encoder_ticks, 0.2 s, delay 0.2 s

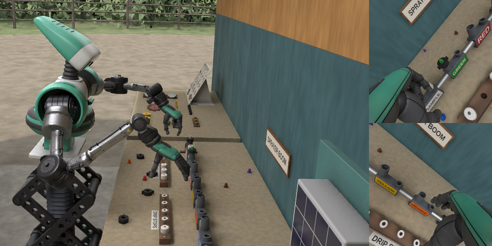R joints 8 55 25 113 59 -89 6, 450 -443 1029, 0 0 -100, 100 1 0, 96, tips 15 -12 123, 21 106 124, 4 106 125, -13 107 122, -28 104 102. L joints 77 62 -71 123 60 -67 42, 481 149 997, 1 0 -100, -93 36 -1, 22, tips 15 -21 124, 15 -73 125, 6 -44 74, -10 -40 66, -21 -39 60. Torso joints 279. Base. Camera 408 -1854 1632, 6 96 -28, 100 -5 4
2136,2676,2332,3336,2720,1038,2112,96,15,-12,123,21,106,124,4,106,125,-13,107,122,-28,104,102,2919,2749,1237,3442,2725,1281,2521,22,15,-21,124,15,-73,125,6,-44,74,-10,-40,66,-21,-39,60,279,0,0,2048

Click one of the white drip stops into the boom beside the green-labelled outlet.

2137,2677,2332,3337,2720,1038,2112,96,15,-12,123,21,106,124,4,106,125,-13,107,122,-28,104,102,2851,2744,1164,3536,2535,1251,2741,23,15,-21,124,15,-73,125,6,-44,75,-10,-41,66,-21,-39,60,279,0,0,2048
